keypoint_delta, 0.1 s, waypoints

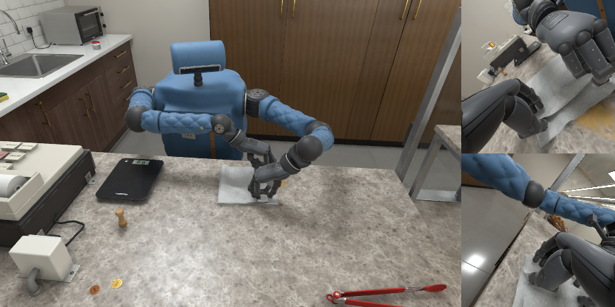R 113 627 846, 23 97 -4, 95 -23 -21, 21, tips 17 28 123, 25 65 125, 6 66 125, -13 40 66. L 106 627 705, -3 100 1, 99 3 -10, 21, tips 17 -28 124, 25 -65 125, 6 -66 125, -13 -40 67. Camera 1552, 0 56 83, 100 0 0

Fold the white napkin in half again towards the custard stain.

R500496500497501501505499499t500499501i500500500m500500500r500501500 L500496500505500499496500500t500500500i500500500m500500500r500499500
